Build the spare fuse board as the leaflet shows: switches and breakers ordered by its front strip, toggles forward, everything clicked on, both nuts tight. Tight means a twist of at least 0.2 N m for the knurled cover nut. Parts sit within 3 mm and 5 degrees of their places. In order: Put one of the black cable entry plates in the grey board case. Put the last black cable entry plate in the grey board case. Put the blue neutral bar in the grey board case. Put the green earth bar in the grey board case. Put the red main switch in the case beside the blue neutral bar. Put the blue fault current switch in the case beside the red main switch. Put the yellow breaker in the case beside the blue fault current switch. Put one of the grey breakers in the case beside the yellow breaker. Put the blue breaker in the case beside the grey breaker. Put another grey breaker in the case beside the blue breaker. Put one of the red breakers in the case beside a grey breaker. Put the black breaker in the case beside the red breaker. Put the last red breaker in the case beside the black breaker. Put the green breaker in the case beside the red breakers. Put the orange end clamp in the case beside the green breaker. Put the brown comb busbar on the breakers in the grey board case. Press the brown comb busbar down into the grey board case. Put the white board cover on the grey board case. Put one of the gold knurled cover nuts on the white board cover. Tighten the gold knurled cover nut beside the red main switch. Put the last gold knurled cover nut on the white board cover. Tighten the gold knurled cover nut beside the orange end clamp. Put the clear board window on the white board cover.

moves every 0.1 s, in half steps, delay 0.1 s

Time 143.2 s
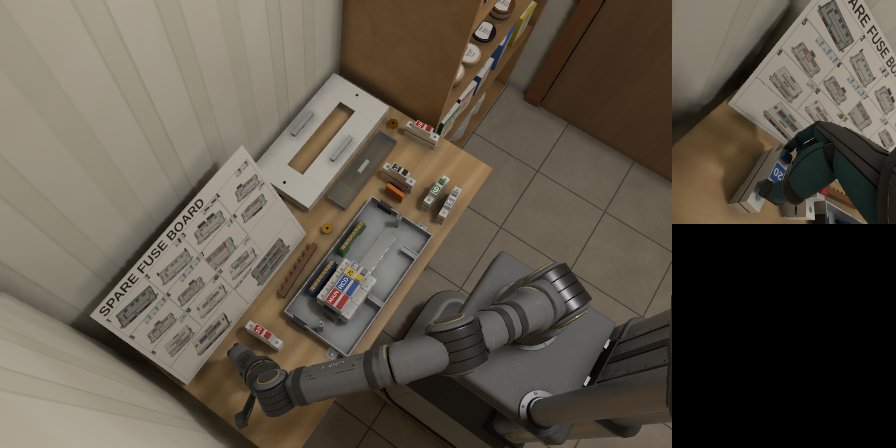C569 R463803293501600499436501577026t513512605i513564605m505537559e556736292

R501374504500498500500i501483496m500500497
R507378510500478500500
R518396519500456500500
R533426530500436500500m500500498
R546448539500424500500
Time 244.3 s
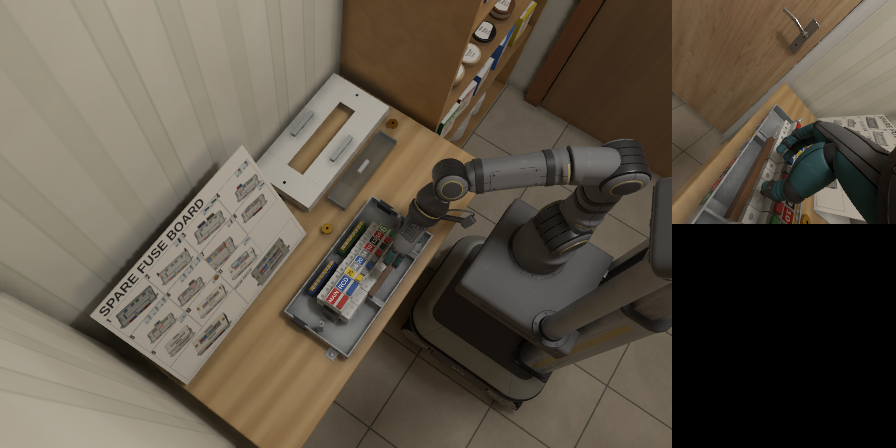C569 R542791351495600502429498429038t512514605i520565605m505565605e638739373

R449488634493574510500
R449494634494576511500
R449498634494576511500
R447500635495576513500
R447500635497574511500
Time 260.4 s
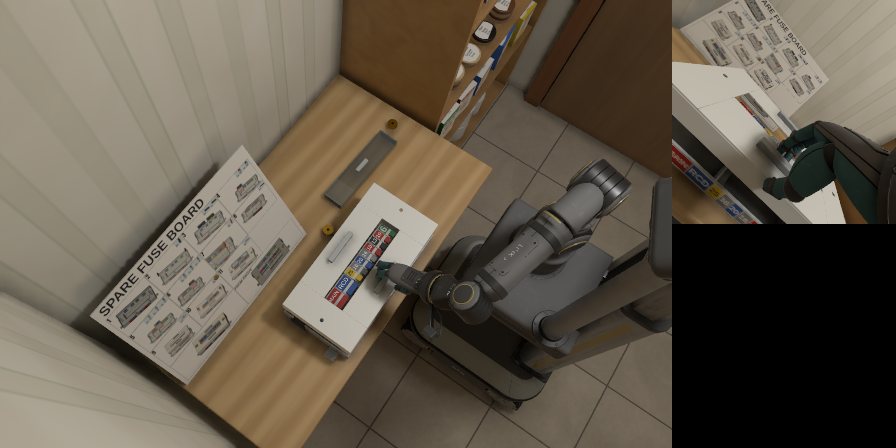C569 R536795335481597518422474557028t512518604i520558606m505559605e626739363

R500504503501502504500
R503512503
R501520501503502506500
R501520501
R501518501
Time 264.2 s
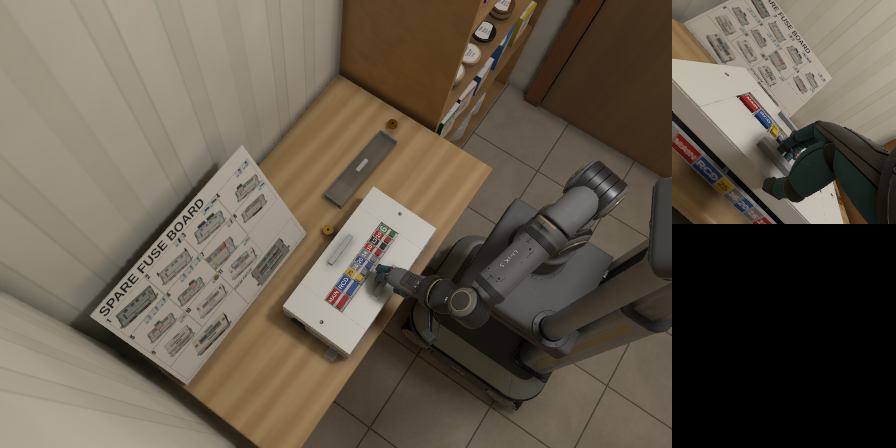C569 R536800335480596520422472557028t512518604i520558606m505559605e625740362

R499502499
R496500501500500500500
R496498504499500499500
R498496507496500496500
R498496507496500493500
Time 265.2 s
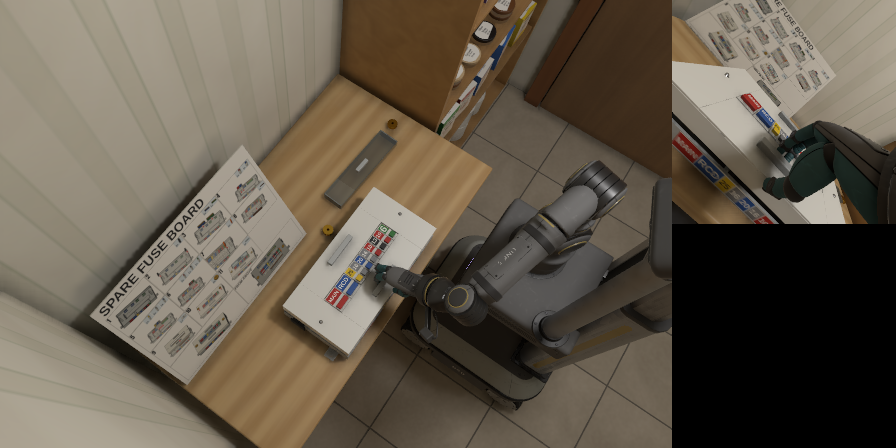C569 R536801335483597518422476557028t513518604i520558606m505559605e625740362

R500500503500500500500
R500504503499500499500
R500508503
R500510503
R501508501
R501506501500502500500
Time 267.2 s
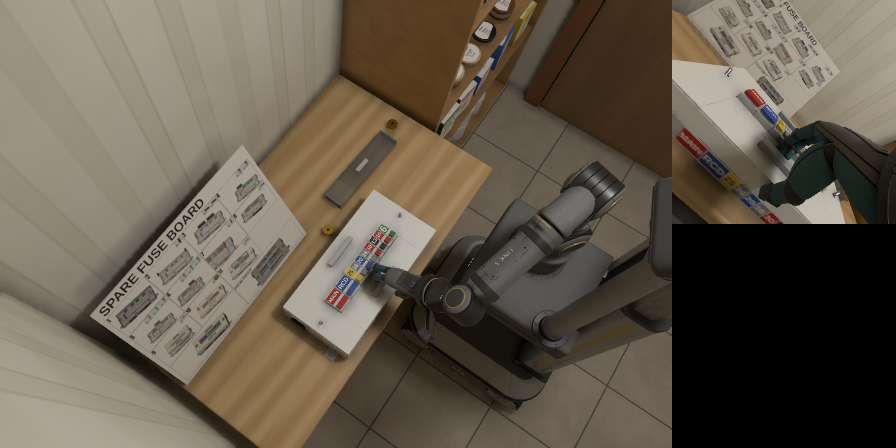C569 R536804335484597517422477558046t512509605i520568606m505568605e624740362

R500490503m501500500
R500474503
R500456503
R501442501
R501446501
R501462501
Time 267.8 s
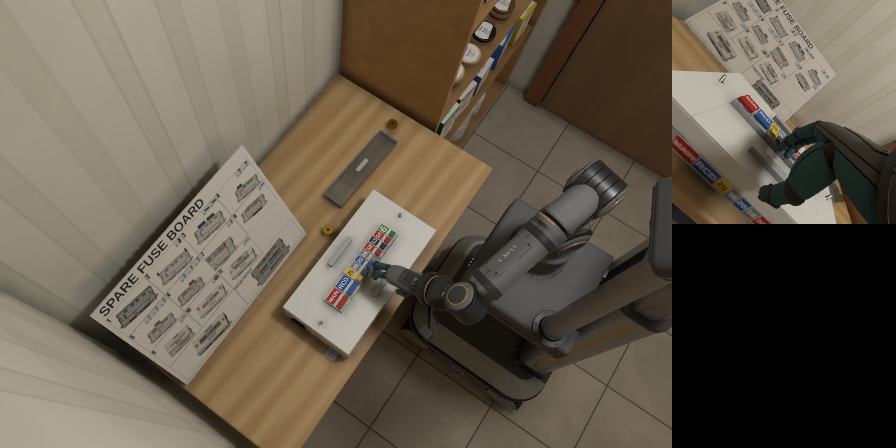C569 R536798335484597517422477558047t512509605i520568605m506568605e625740363

hold
R500492503
hold
hold
hold
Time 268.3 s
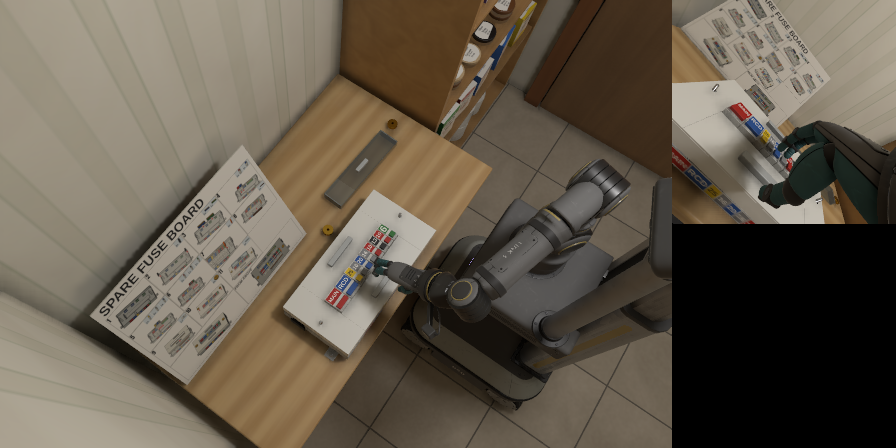C569 R536794335484597517422477558047t512509605i520568605m506568605e626739363

B500503500
B498513500
B496527500
B494540501
B493550501
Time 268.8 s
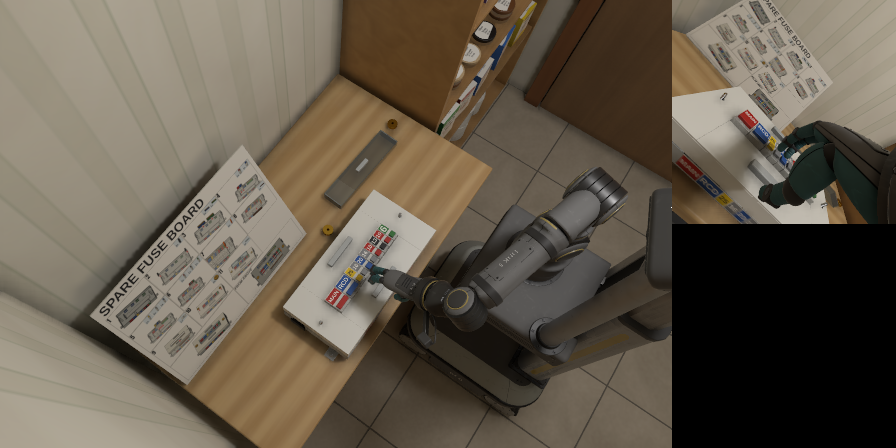C569 R533793329484597517422477558047t512509605i520568605m506568605e624739358

B492558501
B491562501
B491562501
B491559501
B492552501
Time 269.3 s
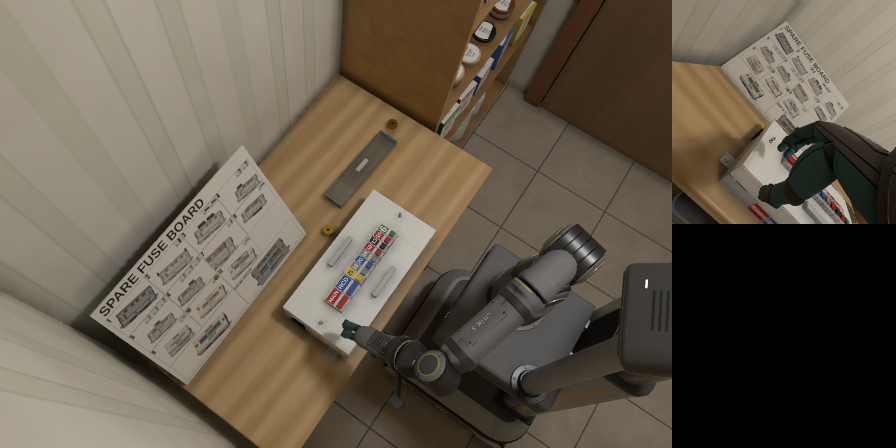C569 R518794300484597517421477557047t512509605i520568605m506568605e610739331

B494542500
B496529500
B498515500
hold
hold
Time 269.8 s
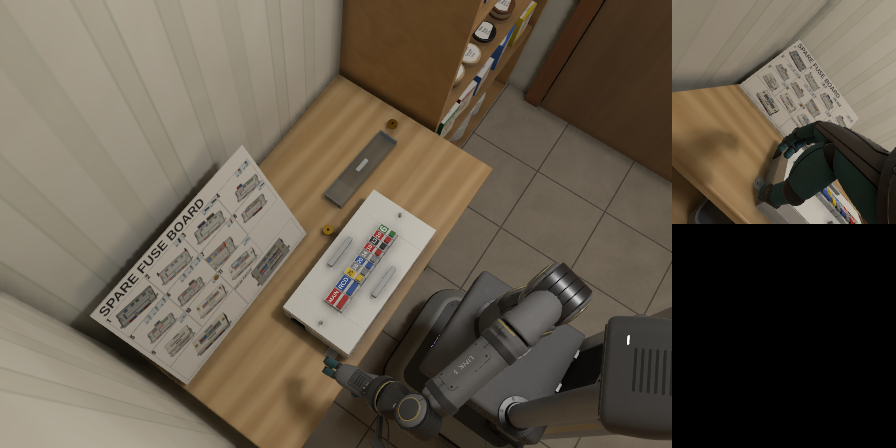C569 R511794285484597517421477557047t512509605i520568605m506568605e601739314

hold
hold
R496498534499510499500t500504500i500496500m500496500
R494494571496520496500t501504500i500498500m500498500
R491492609493532495500t501512499i499494500m500495499
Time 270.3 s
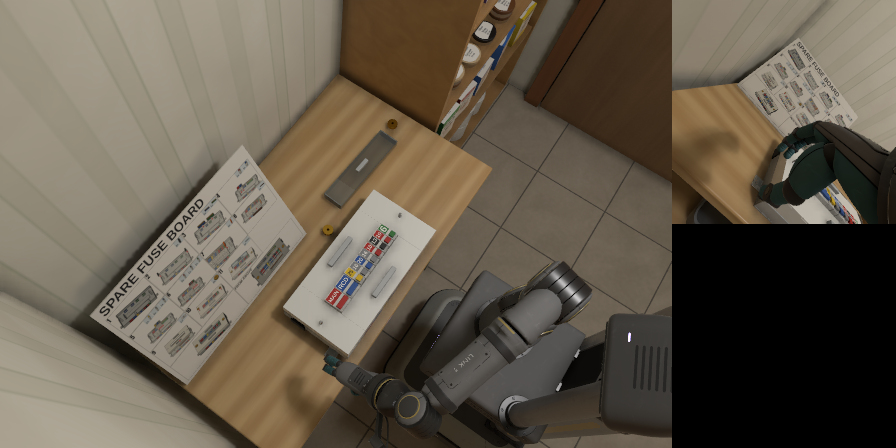C569 R511793288485597517423478559044t512511605i520567605m506567605e601739314

R489490633492538494500t500501500i500499500m500499500
R487490645492542494500t500508499i500495500m500495499
R486490651490544495500t500497500i500501500m500500501
R488488652490544495500t500498500i500501500m500501500
R488488652490544495500
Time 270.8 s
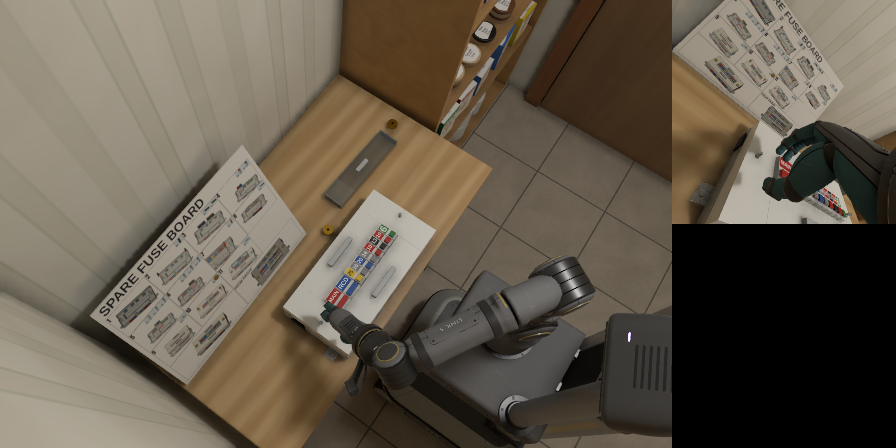C569 R509792313493599514440484578033t513517604i520563605m506563605e602739317

R488488652490544495500
R488490652489544497500
R489490654490544498500
R488490655490544498500
R489496654490544498500
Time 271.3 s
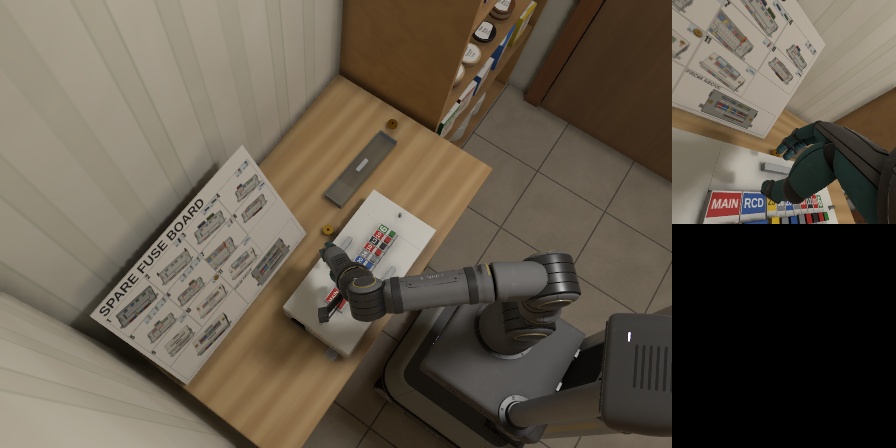C569 R507790343499600508466492594038t513515604i520565605m506565605e598740320

R488506650489544500500
R490532634490542501500
R492562613491538502500
R495590575496526501500
R498600542
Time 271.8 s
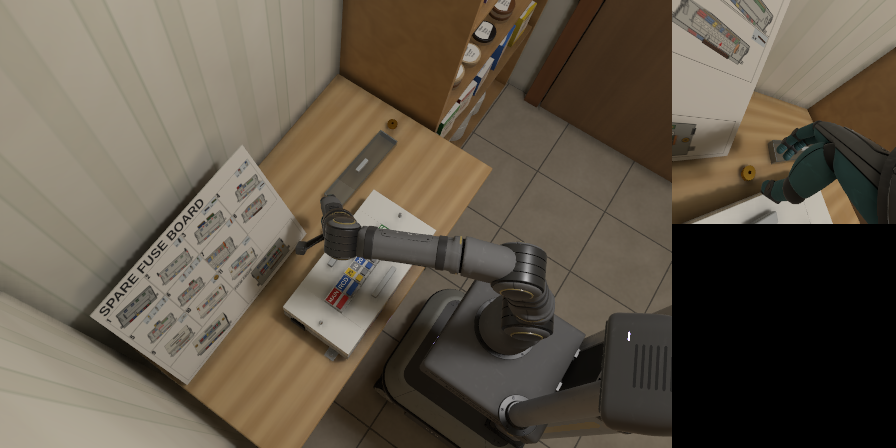C569 R504797370500600500495500600038t513515604i520565605m506565605e585744326

R501578516500506500500
R501546504
R501518501
hold
hold
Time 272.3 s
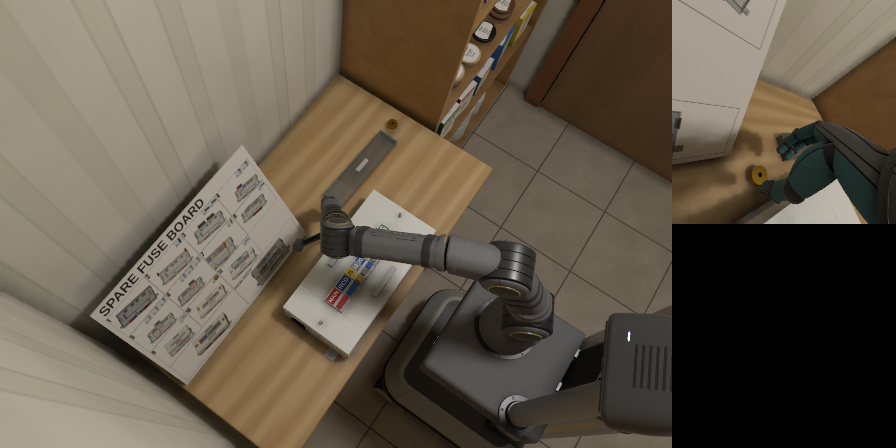C569 R504807372500600500498500600038t513515604i520565605m506565605e582745326

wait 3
R500500500
hold
hold
R500522500
R501544501
R500560503499500499500
R500560503
R501542501
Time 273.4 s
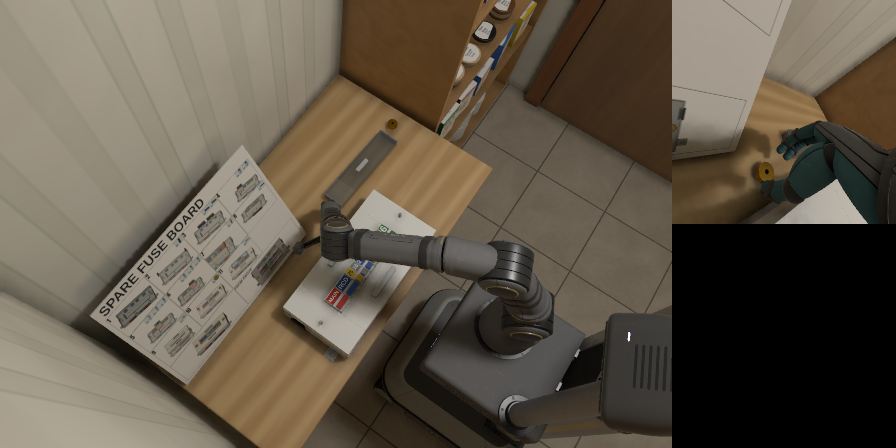C569 R504812372500600500498500600038t513515604i520565605m506565605e581745326

R501524501
hold
hold
hold
hold
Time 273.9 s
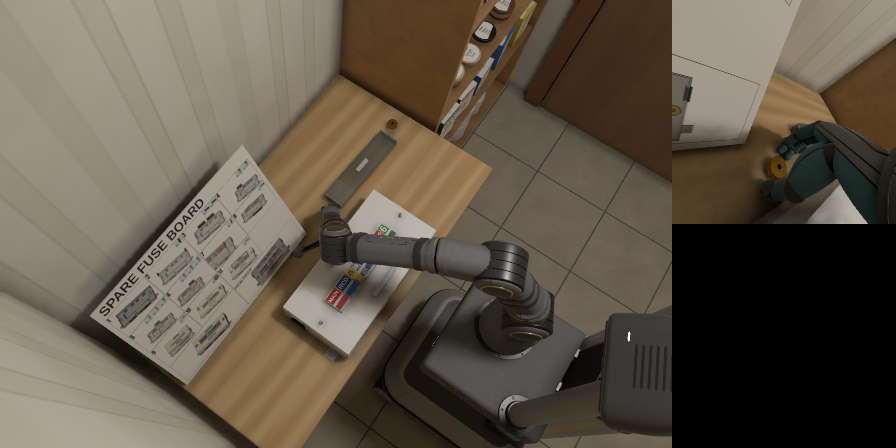C569 R504818372501600500498500600038t513515604i520565605m506565605e580746327

Rt500505500i500495500m500495500
hold
hold
Rt500504500i500496500m500495500
Rt500504500i500496500m500495500
Ri500496500m500495500
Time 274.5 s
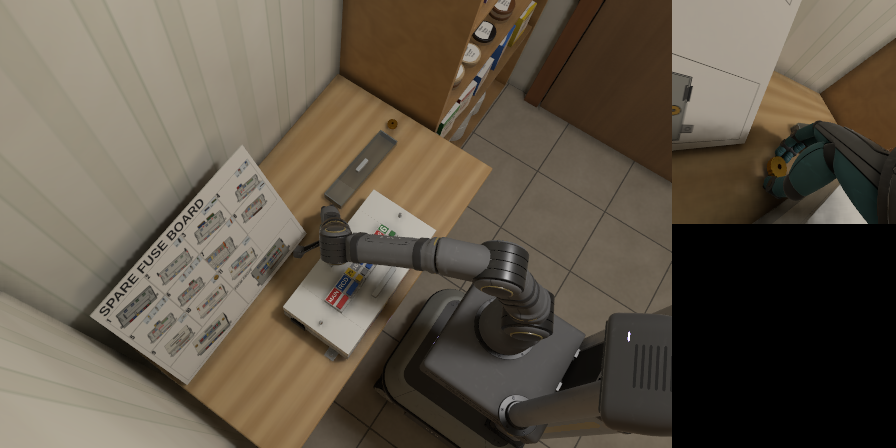C569 R504818372501600500498500600026t513520604i520559605m506559605e580746327

Rt500504500i500496500m500495500
Rt500504500i500496500m500495500
Rt500499500i500495500m499500500
Rt500503499i500499500m500499499
Rt500508498i500498499m500497498
Rt501513497i499497499m500495498
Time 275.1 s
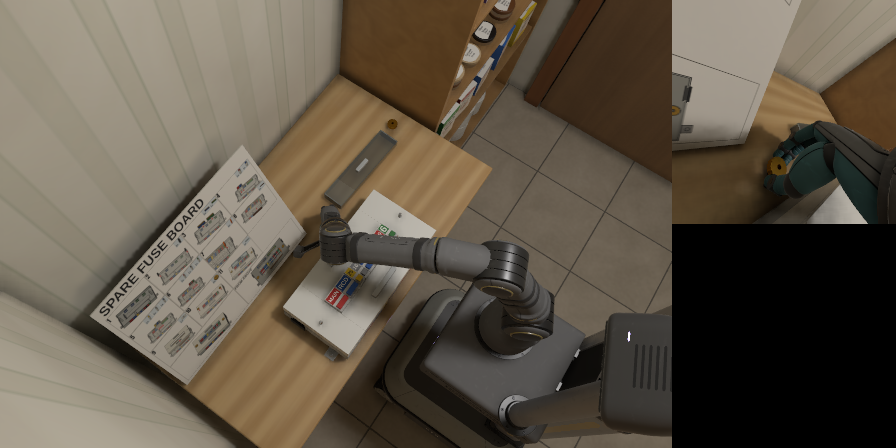C569 R504818372501600500498500600021t513521605i520554606m505555605e580746327

R500482500t501509498i499497499m500496499
R500450500m499495499
R500410500
R500378503i500496499
R500370492500492500500t500508498m500495498
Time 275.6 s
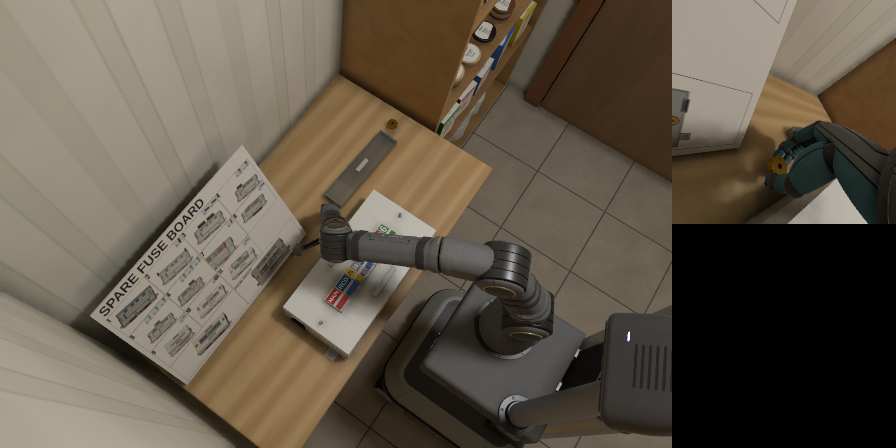C569 R504812372501600500498500600019t513523604i520555605m505555605e581745327

R499380469500478500500
R498404439500466500500t500509498
R495434412500456500500m500495498
R495460394500452500500t500510498i499496499
R494478384500448500500
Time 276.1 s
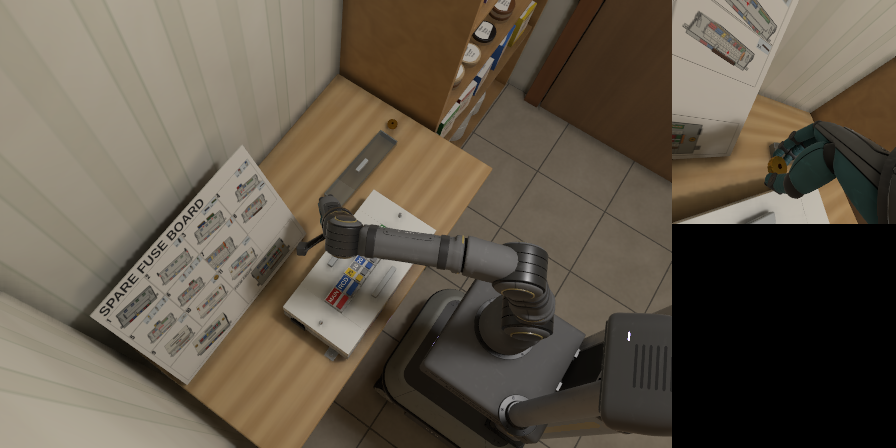C569 R504790364500600500483500599019t513523604i520554605m505554605e588742324

R494490381500448500500t500510497
R494496378500448500500m500494498
R494500378500448500500t500511497i499495499
R494502378497448500500
R492506379497448500500
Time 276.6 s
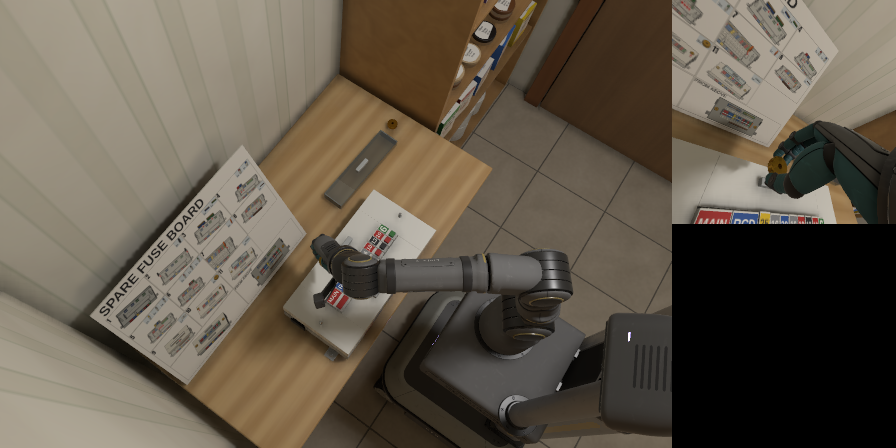C569 R502788341500600501450499587018t513523604i520554605m505555605e596740321

R494514381497448500500
R495528394500452500500t501511497
R495546415500456500500
R497548443500468500500i499495498m500493497
R500534470499480501500
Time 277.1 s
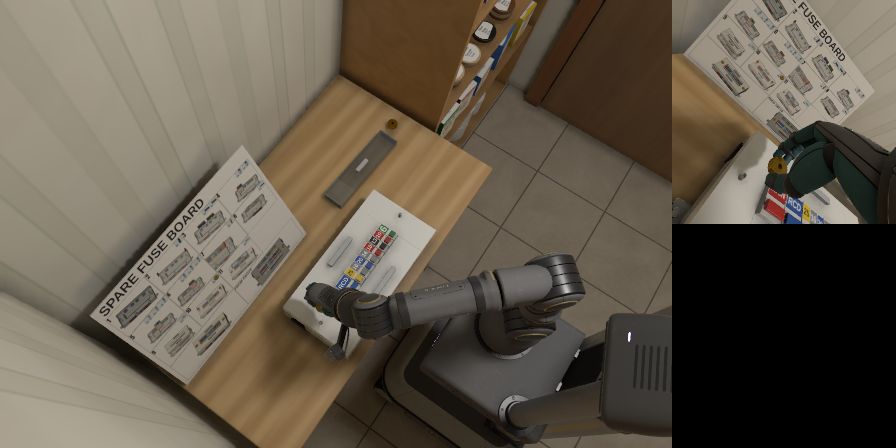C569 R501792319500600501424500565018t513523604i520554605m505555605e599739319

R500516489
hold
hold
hold
R501506501503500503500
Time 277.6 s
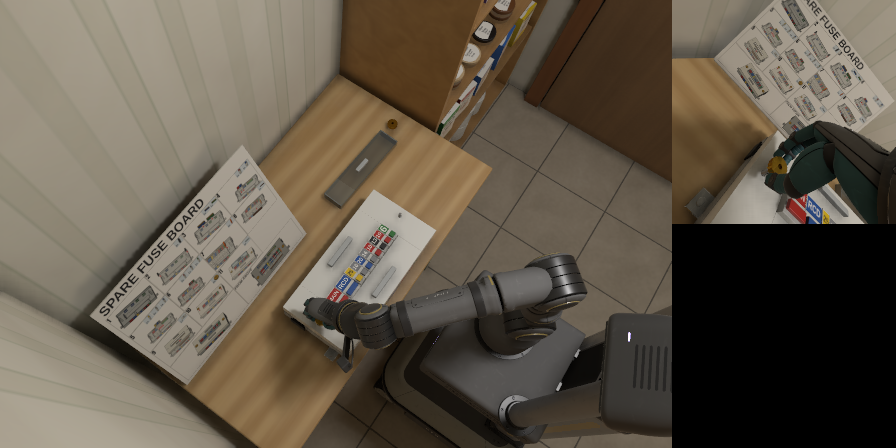C569 R501796315500600500419500558018t513523604i520554605m506554605e600739319

R501512501505500506500
R501516499504500507500
R500516500
R500516500
R501516501
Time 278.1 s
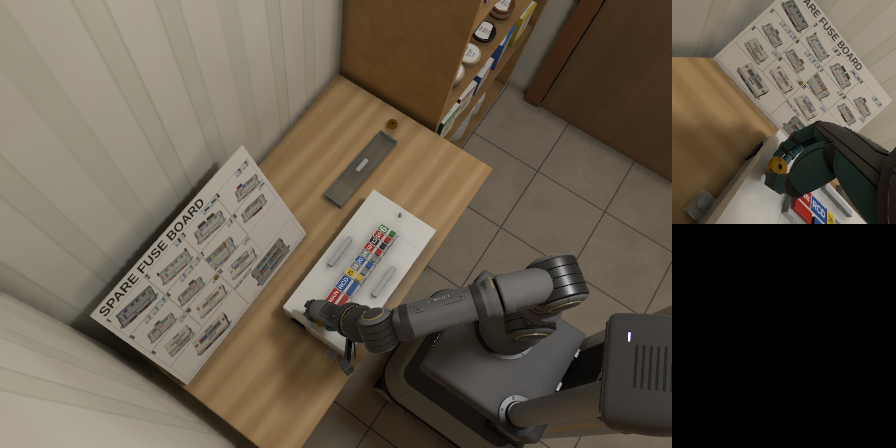C569 R501799314496600502419496558018t513523604i520554605m506554605e600739318

R501514501
R500512503
hold
hold
hold
